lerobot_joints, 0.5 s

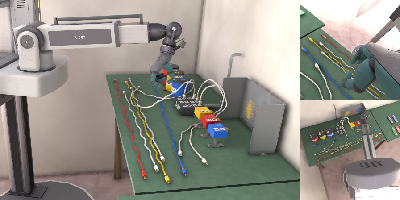R joints -5 96 102 -22 -109 156, 614 -30 1043, 37 -9 -92, -82 -50 -28, 8, tips 17 29 104, 18 67 105, 6 36 87, -8 31 78, -18 32 70. Torso joints 696. Base. Camera 692 -1345 1518, -10 92 -38, 99 13 5
{"j1.pos": -5.4, "j2.pos": 95.8, "j3.pos": 101.8, "j4.pos": -21.8, "j5.pos": -108.9, "j6.pos": 156.5, "grip.pos": 8, "thumb_x.pos": 17.2, "thumb_y.pos": 28.6, "thumb_z.pos": 103.8, "index_x.pos": 17.6, "index_y.pos": 67.0, "index_z.pos": 105.3, "middle_x.pos": 6.3, "middle_y.pos": 36.1, "middle_z.pos": 86.9, "ring_x.pos": -8.5, "ring_y.pos": 31.2, "ring_z.pos": 78.1, "little_x.pos": -18.2, "little_y.pos": 32.4, "little_z.pos": 70.4, "t1.pos": 696.0, "forward.pos": 0.0, "left.pos": 0.0, "turn_left.pos": 0.0}

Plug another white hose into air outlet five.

{"j1.pos": -5.6, "j2.pos": 95.8, "j3.pos": 101.9, "j4.pos": -21.9, "j5.pos": -109.0, "j6.pos": 156.7, "grip.pos": 9, "thumb_x.pos": 17.2, "thumb_y.pos": 28.1, "thumb_z.pos": 104.4, "index_x.pos": 17.2, "index_y.pos": 67.2, "index_z.pos": 105.3, "middle_x.pos": 6.2, "middle_y.pos": 36.7, "middle_z.pos": 87.0, "ring_x.pos": -9.0, "ring_y.pos": 31.1, "ring_z.pos": 77.7, "little_x.pos": -17.9, "little_y.pos": 32.8, "little_z.pos": 71.1, "t1.pos": 696.0, "forward.pos": 13.4, "left.pos": -122.4, "turn_left.pos": -0.1}
